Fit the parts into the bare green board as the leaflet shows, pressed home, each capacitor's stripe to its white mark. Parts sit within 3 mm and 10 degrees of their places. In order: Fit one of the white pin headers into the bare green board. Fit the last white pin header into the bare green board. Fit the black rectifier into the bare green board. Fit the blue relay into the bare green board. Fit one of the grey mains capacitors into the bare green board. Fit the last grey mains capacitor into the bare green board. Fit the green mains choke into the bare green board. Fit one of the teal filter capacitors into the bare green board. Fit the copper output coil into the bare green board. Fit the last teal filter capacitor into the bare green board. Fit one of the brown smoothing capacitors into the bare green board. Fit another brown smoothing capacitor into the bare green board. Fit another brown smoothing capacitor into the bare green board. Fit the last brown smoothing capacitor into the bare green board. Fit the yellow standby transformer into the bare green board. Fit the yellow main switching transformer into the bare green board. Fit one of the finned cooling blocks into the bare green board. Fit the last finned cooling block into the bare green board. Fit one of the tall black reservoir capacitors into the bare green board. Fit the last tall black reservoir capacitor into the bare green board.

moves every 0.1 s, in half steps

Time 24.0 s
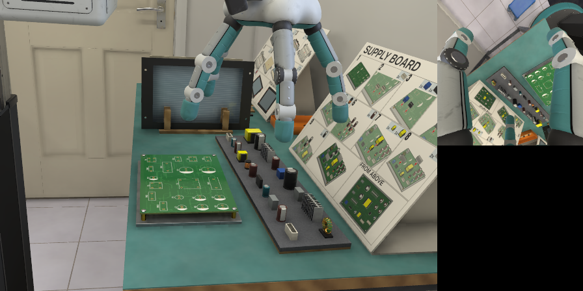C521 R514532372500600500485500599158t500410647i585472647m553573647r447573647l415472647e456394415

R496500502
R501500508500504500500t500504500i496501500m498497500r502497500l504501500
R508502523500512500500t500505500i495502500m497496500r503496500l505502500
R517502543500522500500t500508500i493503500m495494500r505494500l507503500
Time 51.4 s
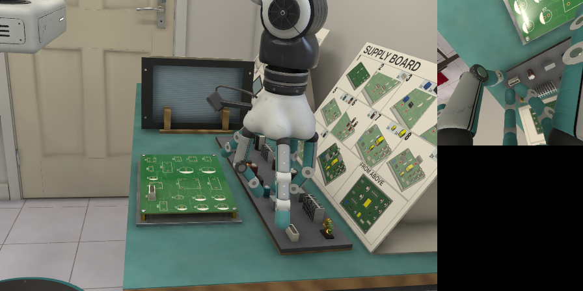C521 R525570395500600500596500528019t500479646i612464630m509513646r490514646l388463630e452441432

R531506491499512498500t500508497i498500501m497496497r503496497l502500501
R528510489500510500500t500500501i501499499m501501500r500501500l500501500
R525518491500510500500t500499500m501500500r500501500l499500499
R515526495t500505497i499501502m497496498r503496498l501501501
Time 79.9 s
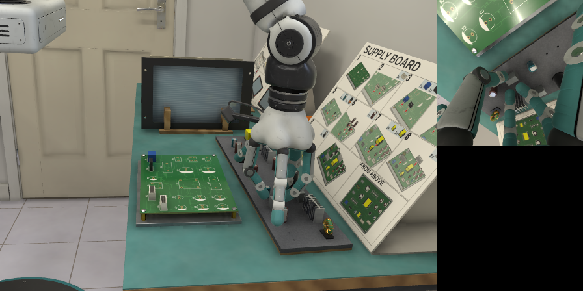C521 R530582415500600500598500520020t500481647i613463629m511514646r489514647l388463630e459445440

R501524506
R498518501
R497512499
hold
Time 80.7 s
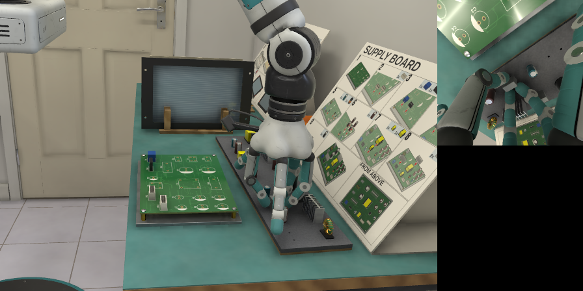C521 R530586416500600500598500520015t500485647i613463629m509512647r491513647l388463630e461448440

Rt500506500m497496500r503496500
Rt500502500m497496500r504495500
Rt500505497m497497498r503496498
Rt500513492i496501504m493491493r507491493l502501502
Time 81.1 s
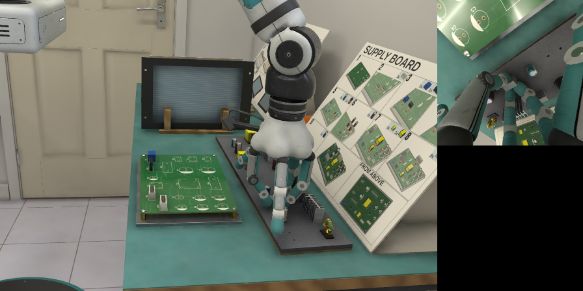C521 R530585416500600500598500520010t500487647i613463629m508510647r493510648l388463630e461448440

Rt500521486i494502505m490486488r510486488l505502505
Rt500521485i494502505m490485488r511485487l507503506
R496486502t500521486i494502505m490485489r510485488l507502506
R490474507i494502505l506502505
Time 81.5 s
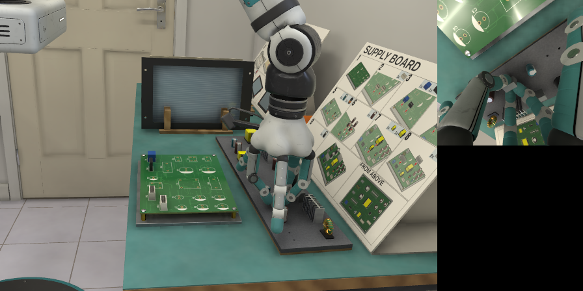C521 R530584416500600500598500520007t500489646i606466635m507510646r494510646l394466636e460447440

R474470520i494502505l506502505
R456478538i494502504r509484489
R439486554500502500500i495502503
R430494564
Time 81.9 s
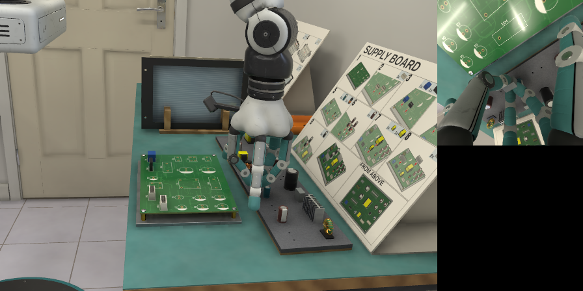C521 R520580425500600500598500519007t500489646i598468640m506510646r493510646l399467640e456438444

R426498569500502500500i495502503m491484489
R423500568501502502500i494502503
R423498568501502502500
R423498568501502502500i496501502
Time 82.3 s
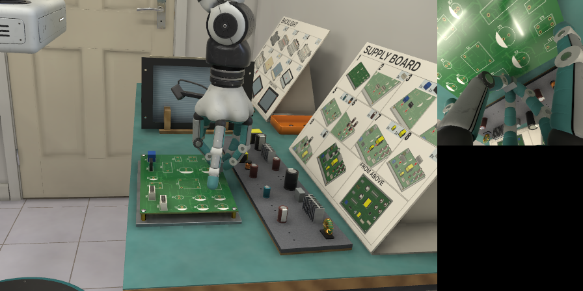C521 R504579439500600500598500518007t500489646i593470643m507510646r493510646l400467640e450429451

R425498567501502502500i496501502
R426500564501502502500
R434500558503502501500
R444502547
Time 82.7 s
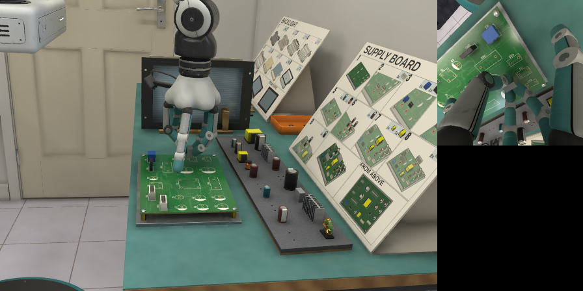C521 R489579453499600501599501516007t500489646i590471645m507510646r493510646l400467640e445423458

R460506533
R475510522500502500500
R485508511
hold
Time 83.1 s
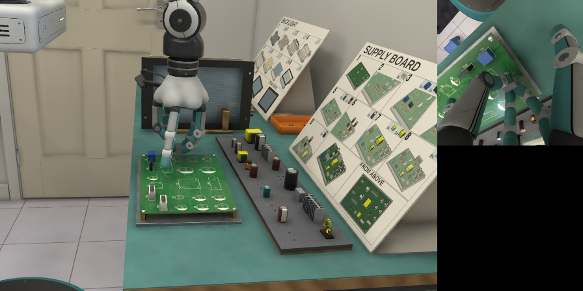C521 R485580457499600500599501515007t500489646i589471645m507510646r493510646l400467640e444422461

Rm492484489r508483488
hold
hold
R498504496
R498508496
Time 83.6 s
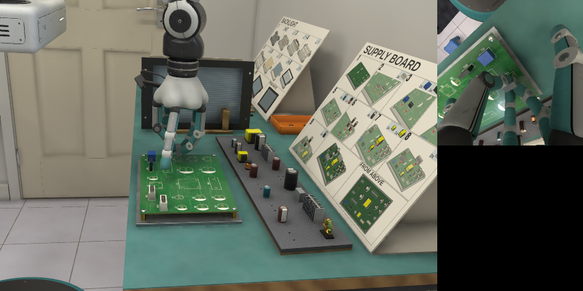C521 R485581457499600501599501515007t500489646i589471645m507510646r493510646l400467640e445422461

R498512496
R497512499
R497512499
R497512499
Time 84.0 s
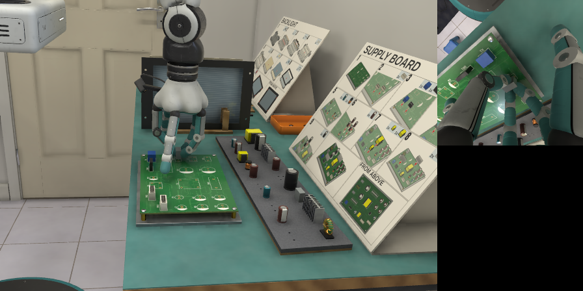C521 R485582457499600501599501515007t500489646i589471645m507509646r493509646l400467640e446424460

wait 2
Rm493484489
hold
R497508499
R497514499
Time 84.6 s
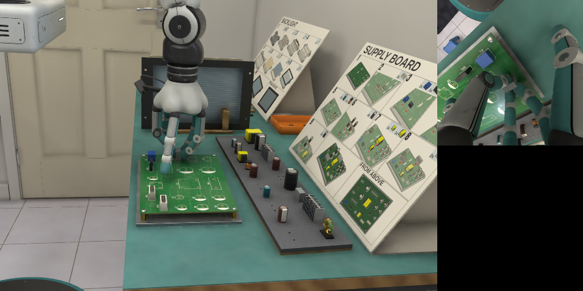C521 R485583457499600501599501515007t500489646i589471645m507509645r494509646l400467640e447424460

R497520499
R497520499
R497520499m490486489r510485489
R497514499
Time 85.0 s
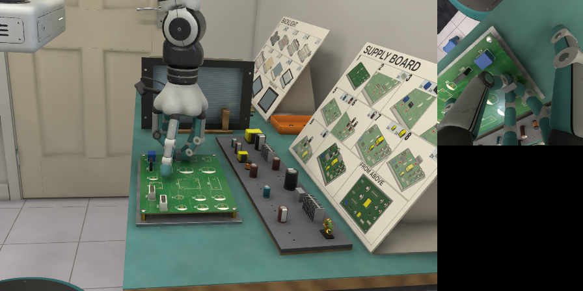C521 R485584457499600500599501515006t500489646i589471645m506509645r494509645l400467640e448425460

R497508499501500502500
R497504499
R497500499500500500500
R497500499
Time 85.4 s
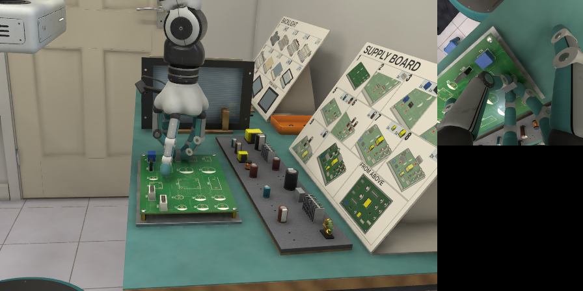C521 R485583457498600500599502515007t500489646i589471645m506510645r494510646l400467640e447425460

R497500499
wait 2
Rt500511494m495492495r505492495
Rt500500499m500499500r500499500
Rt500499500m500501500r500501500
hold
Rt500500499m500500499r500500499
Rt500499499m501501499r499501499
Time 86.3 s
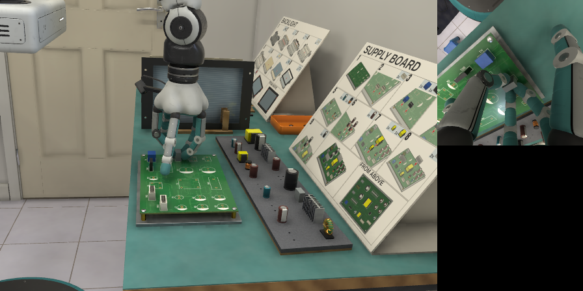C521 R485583457498600500599502515011t500486647i589471645m507511646r493511646l400467640e447424460

Rt500498499m502502499r498502499
Rt500498500
R499492498t500498500m502502500r498502500
R503478497t500498501i511497494m501501501l494498496
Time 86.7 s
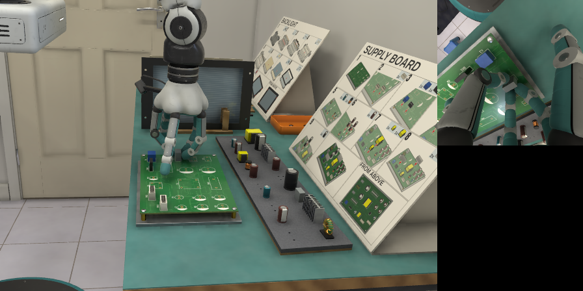C521 R485583457498600500599502515015t500484646i589471645m509513645r491513645l400467640e446424460

R518470485i515495491m501501501r499501501l494498495
R541476470i515495490m501501501r499501501
R566486457500498500500t500499500i512496491l496499497
R580496449i510497492l491497492
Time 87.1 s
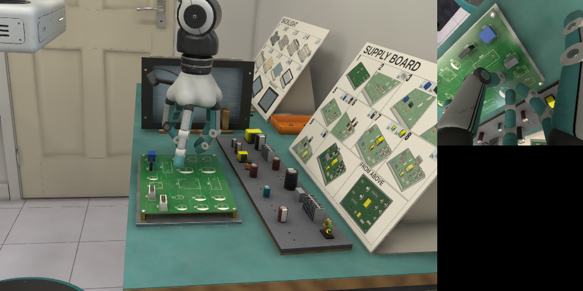C521 R493577451498600500599501516019t500483647i605466635m510514646r490515646l397467638e445423458

R585500446499498498500l490497491
R586502444499496498500l493498494
R586500444i502499498l494498494
R586500444499498498500l496499496
